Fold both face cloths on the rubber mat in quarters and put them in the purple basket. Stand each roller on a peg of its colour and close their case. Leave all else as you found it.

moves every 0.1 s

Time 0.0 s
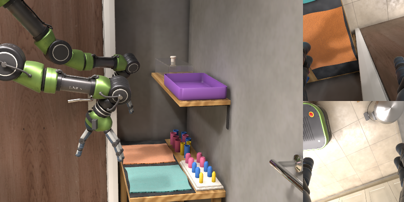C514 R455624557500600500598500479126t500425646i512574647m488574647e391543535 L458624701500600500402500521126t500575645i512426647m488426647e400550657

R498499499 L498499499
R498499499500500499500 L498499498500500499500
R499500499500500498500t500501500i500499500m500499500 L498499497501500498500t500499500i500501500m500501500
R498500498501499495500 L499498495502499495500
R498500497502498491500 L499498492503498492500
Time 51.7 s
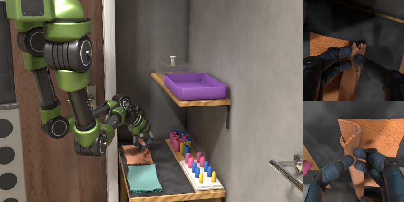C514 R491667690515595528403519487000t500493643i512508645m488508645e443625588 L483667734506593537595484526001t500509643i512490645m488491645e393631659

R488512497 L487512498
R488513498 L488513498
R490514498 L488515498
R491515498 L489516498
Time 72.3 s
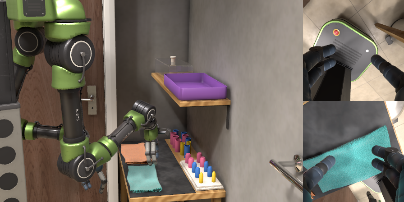C514 R502658633513599497479500402057t500462645i512537646m488537646e436633557 L437695639500600500584500446055t500537645i512464647m488464646e338623654

B505519547
B506524558
B507528566
B507529570
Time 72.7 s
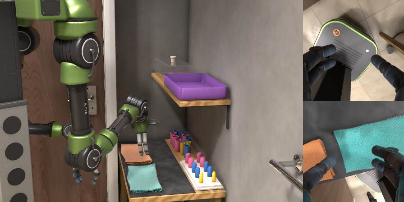C514 R490658664514599500497500400057t500462645i512537646m488537646e438633575 L424695658500600500593500462055t500537645i512464647m488464646e326623655

R499499499 B507528568
B506525561
B505521551
B504515537
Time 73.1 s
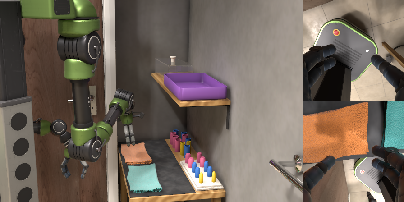C514 R473658690514599502514500401057t500462645i512537646m488537646e437633595 L409695673500600500598500479055t500537645i512464647m488464646e312623653

B502508521
hold
hold
hold
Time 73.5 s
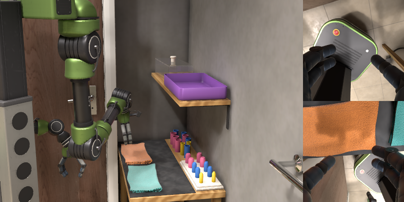C514 R471658692514599502516500401057t500462645i512537646m488537646e436633599 L407695675500600500598500481055t500537645i512464647m488464646e309623652

hold
hold
R499500503
R500500505
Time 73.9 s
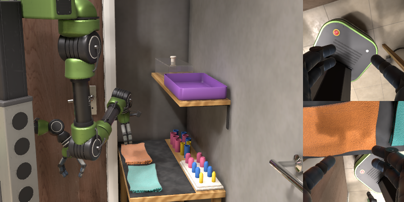C514 R471658693514599502516500401057t500462645i512537646m488537646e436633599 L407695675500600500598500481055t500537645i512464647m488464646e310623652

R501500511
R502500518500500501500
R502502526499500502500
R502503532499500502500
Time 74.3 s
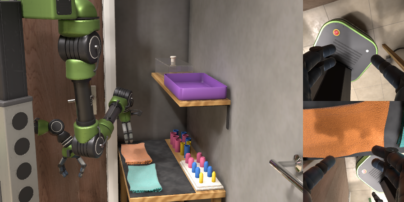C514 R471659700512599501516499401057t500462645i512537646m488537646e438632604 L407695675500600500598500481055t500537645i512464647m488464646e310623652

R502505534499500502500
R502506535499500502500m500501500
R502507535498500502500
R502508534498500502500
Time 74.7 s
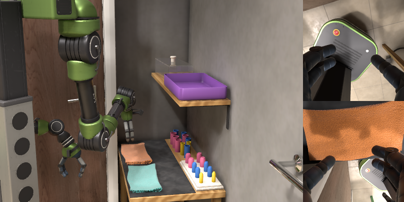C514 R472661712510600499516497401057t500462645i512537646m488537646e442630616 L407695675500600500598500481055t500537645i512464647m488464646e310623652

R502509533498500503500
R502510532498500503500
R501511532498500503500
R501512531498500502500t500499500i500501500
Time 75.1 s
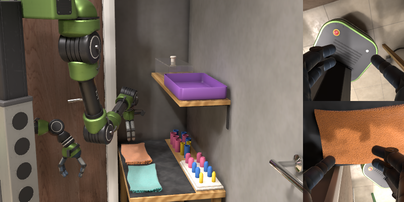C514 R473665723506600496516495401057t500462645i512537646m488537646e446627627 L407695675500600500598500481055t500537645i512464647m488464646e310623652

R501515529497500503500
R501517527497501503500
R501518523497501503500
R500516519497500502500
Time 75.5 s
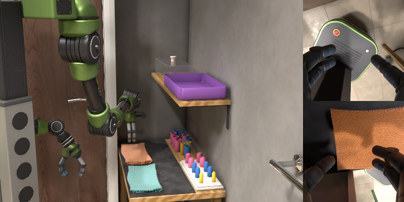C514 R473671733503600491516491402058t500461645i512537646m488537646e448622637 L407695675500600500598500481055t500537645i512464647m488464646e309623652

R500512513
R500507508499500501500
R500504504
hold
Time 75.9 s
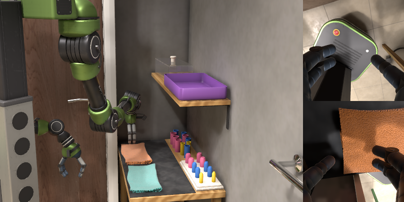C514 R473674736502599489516489402059t500461645i512537646m488537646e450620642 L407695675500600500598500481055t500537645i512464647m488464646e309623652

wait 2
R500500498
R500502498
R501504497
R501507496
